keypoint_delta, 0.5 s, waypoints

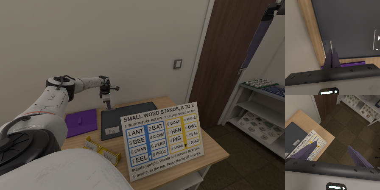R 348 67 259, 27 91 31, 75 0 -66, 128. L -270 514 691, -6 98 19, 26 20 -95, 2. Base. Camera 587, 0 50 87, 100 0 0

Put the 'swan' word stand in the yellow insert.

R500500500 L483463420490500476497506469 B500500500
